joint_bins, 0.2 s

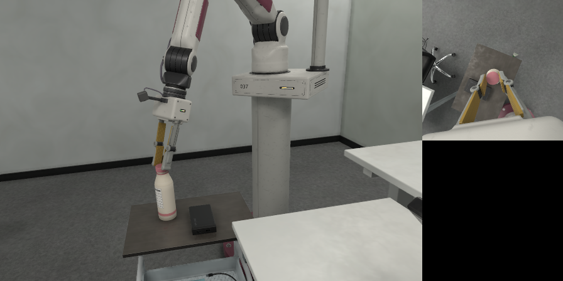R joints 3 55 99 -24 8 -147, 639 -47 709, 33 -7 -94, -22 -98 0, 33. Camera 1177 507 1016, -77 -55 -32, -56 82 -6

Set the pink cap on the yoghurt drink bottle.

128 128 128 128 128 128 85
